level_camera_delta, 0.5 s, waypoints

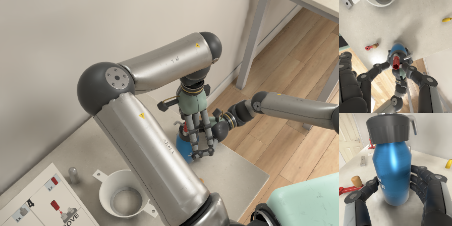R 106 1086 672, -83 10 -55, -55 0 83, 63, tips 0 -42 144, 23 37 146, 0 38 146, -23 38 146. L 91 921 650, 1 100 -2, -40 2 92, 26, tips 0 23 145, 23 -95 135, 0 -21 146, -23 -95 135. Base. Camera 1139, 3 80 59, 100 -4 0

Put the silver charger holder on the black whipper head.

R500500500500500500485t500534492i500482496m500481497r500481496 L468457492502462500514t500506500i500493494m500492500r500494495 B500500500
